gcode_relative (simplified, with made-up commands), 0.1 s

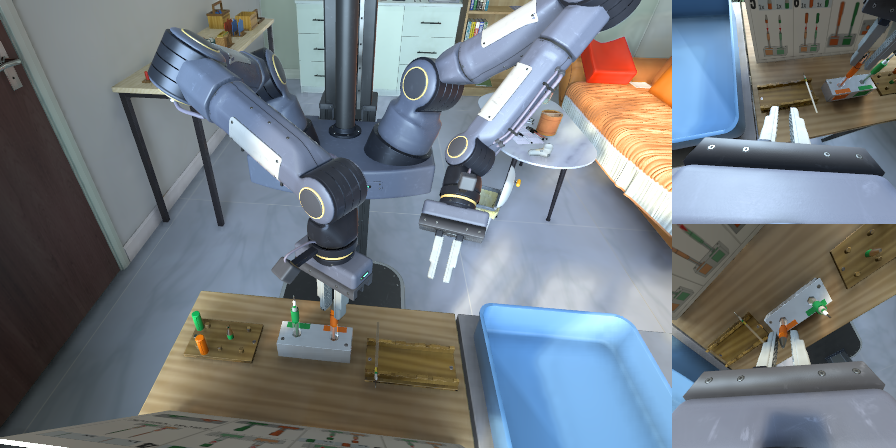R 556 35 900, 0 0 -100, -54 -84 0, 18. L 470 212 907, 74 -21 -64, -27 -96 0, 15. Base. Camera 968 84 1401, -78 -8 -62, -11 99 0

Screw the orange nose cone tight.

T1 G91 G1 X0.0 Y-0.1 Z-0.4 A0.0 B0.1 C11.5 S18.1
